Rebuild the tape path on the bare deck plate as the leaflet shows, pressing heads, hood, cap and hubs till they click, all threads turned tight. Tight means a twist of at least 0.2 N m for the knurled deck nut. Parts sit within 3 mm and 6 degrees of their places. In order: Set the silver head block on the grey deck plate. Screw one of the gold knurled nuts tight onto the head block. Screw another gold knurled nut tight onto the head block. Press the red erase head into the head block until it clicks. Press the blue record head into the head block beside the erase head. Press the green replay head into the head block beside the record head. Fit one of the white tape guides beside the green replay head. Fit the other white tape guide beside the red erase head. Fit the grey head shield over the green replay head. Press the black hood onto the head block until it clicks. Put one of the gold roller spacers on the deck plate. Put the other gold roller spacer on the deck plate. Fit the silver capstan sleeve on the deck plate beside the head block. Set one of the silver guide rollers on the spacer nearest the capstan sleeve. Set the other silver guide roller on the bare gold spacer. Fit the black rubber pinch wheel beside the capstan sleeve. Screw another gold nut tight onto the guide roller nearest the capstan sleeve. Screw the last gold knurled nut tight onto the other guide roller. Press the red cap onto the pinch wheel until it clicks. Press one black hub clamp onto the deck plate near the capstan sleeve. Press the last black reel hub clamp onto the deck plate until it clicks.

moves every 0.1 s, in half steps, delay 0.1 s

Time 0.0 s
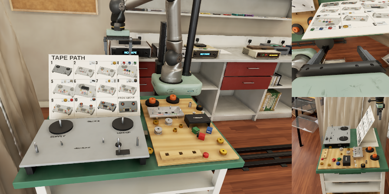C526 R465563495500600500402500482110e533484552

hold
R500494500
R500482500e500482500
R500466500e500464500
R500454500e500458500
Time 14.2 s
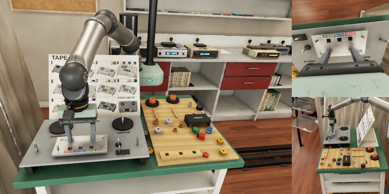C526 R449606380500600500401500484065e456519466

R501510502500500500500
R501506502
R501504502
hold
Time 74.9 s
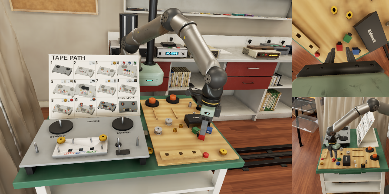C526 R563613410500600500540500592035e528514484

R499516496500504500500
R498530494500506500500
R499536496
R499530498
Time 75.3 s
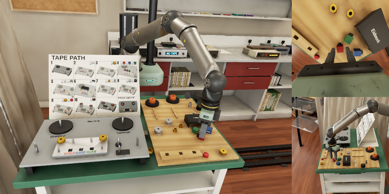C526 R562618410500600500542500591035e529517483

R499518498
hold
R500500500
hold
R500500500500502500475
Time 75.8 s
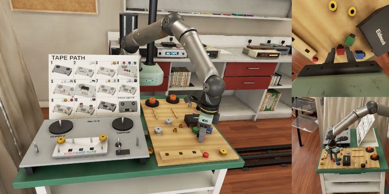C526 R562621409500600500542500591035e529519482

hold
hold
hold
hold
hold
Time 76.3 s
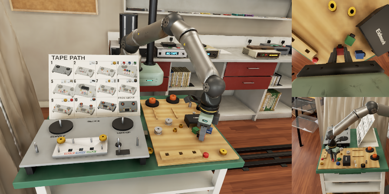C526 R562621409500600500543500590021e529519482

R500484500
R500466500
R498452501500498500500
R492450500500496500500
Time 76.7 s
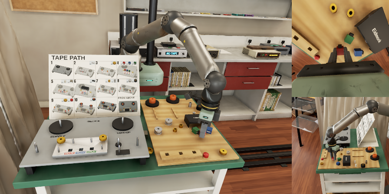C526 R562616409500600500543500590021e529517483

R470458496500486500500
R448472492500474500500
R433488491500466500500
R428498490500464500500
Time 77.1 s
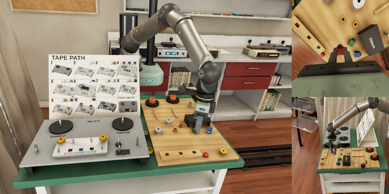C526 R552608408500600499526501597021e522508483

R428502488502464499500
R428508488502466499500
R430520489500466500500e453492481
R437530491500470500500
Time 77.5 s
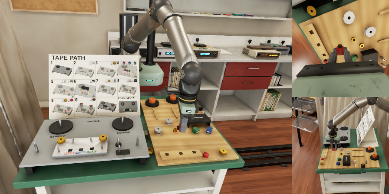C526 R538610406500600500502500600021e515506481

R459536495500480500500
R480538497500490500500
R494524500
hold
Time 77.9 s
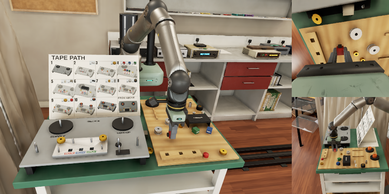C526 R530617405500600500488500599021e509507477

hold
hold
hold
R499504498
R499510498
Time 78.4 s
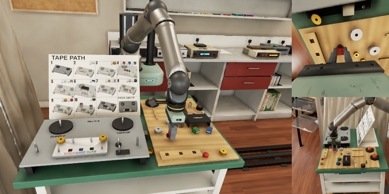C526 R530618405500600500489500599021e509508476

R499512498
R500510500
R500510500
R500510500
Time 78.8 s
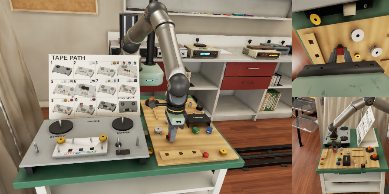C526 R530620405500600500489500599021e509509475

R500508500
hold
hold
R500500500
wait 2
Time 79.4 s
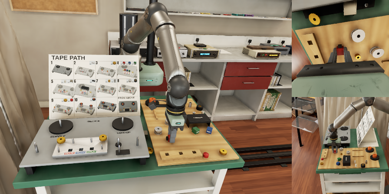C526 R530621405500600500489500599021e509510475

hold
R500500500500500500510
hold
hold
hold
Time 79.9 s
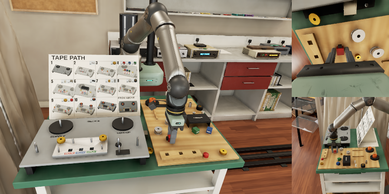C526 R530621405500600500489500599031e509510475

hold
R500500500500500500492
hold
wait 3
R500488500500500500512
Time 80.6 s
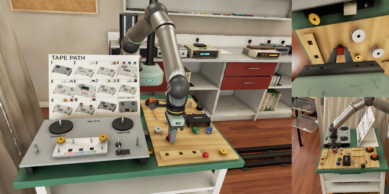C526 R530621405500600500489500599023e509510475

R500474500
R501462502
R502458501500500506500
R509468502497500526500
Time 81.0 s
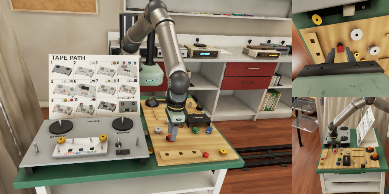C526 R530615405500600500489500599035e509506478

R517480501495500545500
R524494503494500558500
R523504501492500565500
R523506501491500563500
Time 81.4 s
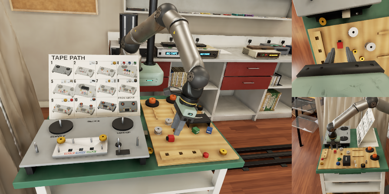C526 R533611405471596497489500599035e524512482

R522502504494500556500
R518500503495500545500
R513502502496500530500
R504502501498500515500
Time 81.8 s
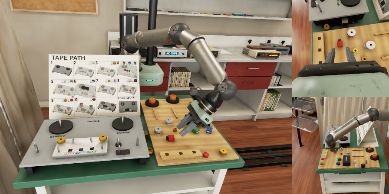C526 R537611406435575493489500599035e540531485

hold
hold
hold
R489510497
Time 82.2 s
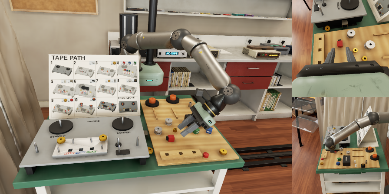C526 R538611406430571492489500599035e542536485

R478522496
R474526495
R474526495501498502500
R476524497
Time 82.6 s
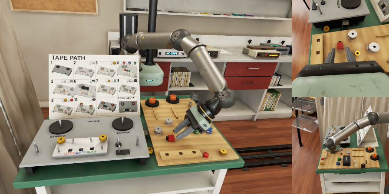C526 R533616405430571492489500599035e541536484

R479520498500500500500
R487512500
hold
hold
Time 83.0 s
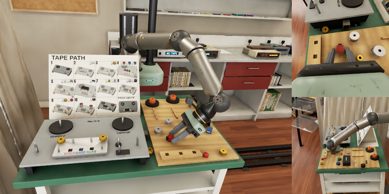C526 R530620405429570492489500599035e540537484

R500500500
R500500500500500500475
hold
hold
hold
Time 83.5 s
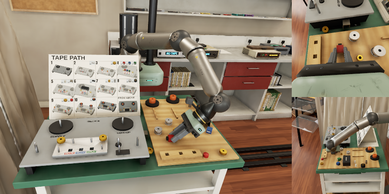C526 R530620405429570492489500599021e540537484

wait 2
R500482500
R500464500
R498454499
R493448498495502497500
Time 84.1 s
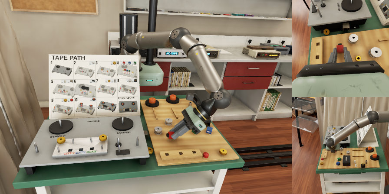C526 R530614405430570492489500599021e540534484

R474444491485508490500
R451446481474514483500
R431450472466518477500
R420456469460522472500
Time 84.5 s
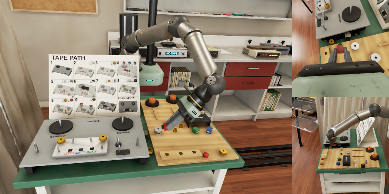C526 R522603401436575486497515599021e537522487

R416464469459526466500
R411470466458526464500
R411478466460528462500
R411486466461528459500
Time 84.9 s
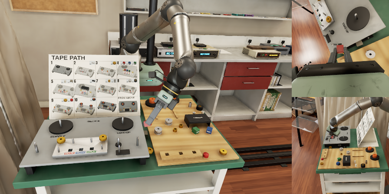C526 R502595394453583472524543587021e528505490

R408492465463528459500
R408494465464530456500
R410498464466530454500e396464479
R410502464469528453500
